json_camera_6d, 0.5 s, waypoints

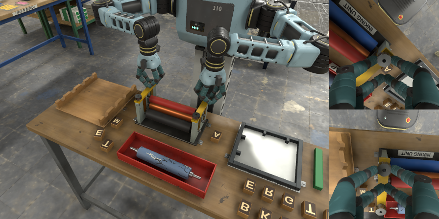R -57 -107 872, 1 74 67, 93 24 -29, 19, tips 18 -18 131, 19 18 131, -19 6 127, -19 -5 127. L 161 -38 794, 1 74 67, 96 -20 20, 19, tips 19 18 131, 19 -18 131, -19 -5 127, -19 6 127. Base. Camera 1469, -1 -74 -67
{"right": {"position": [-0.057, -0.107, 0.872], "rotation": [0.375, -0.626, 0.684, 0.927, 0.243, -0.285], "gripper": 0.019, "thumb": [0.018, -0.018, 0.131], "index": [0.019, 0.018, 0.131], "middle": [-0.019, 0.006, 0.127], "ring": [-0.019, -0.005, 0.127]}, "left": {"position": [0.161, -0.038, 0.794], "rotation": [-0.277, -0.645, 0.712, 0.961, -0.196, 0.196], "gripper": 0.019, "thumb": [0.019, 0.018, 0.131], "index": [0.019, -0.018, 0.131], "middle": [-0.019, -0.005, 0.127], "ring": [-0.019, 0.006, 0.127]}, "base": [0.000, 0.000, 0.000]}

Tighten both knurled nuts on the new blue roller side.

{"right": {"position": [-0.047, -0.106, 0.871], "rotation": [-0.157, -0.664, 0.731, 0.988, -0.116, 0.106], "gripper": 0.027, "thumb": [0.018, -0.023, 0.131], "index": [0.019, 0.023, 0.131], "middle": [-0.019, 0.011, 0.127], "ring": [-0.019, -0.010, 0.127]}, "left": {"position": [0.170, -0.043, 0.798], "rotation": [-0.731, -0.454, 0.509, 0.682, -0.501, 0.533], "gripper": 0.027, "thumb": [0.019, 0.022, 0.131], "index": [0.019, -0.022, 0.131], "middle": [-0.019, -0.009, 0.127], "ring": [-0.019, 0.011, 0.127]}, "base": [0.000, 0.000, 0.000]}
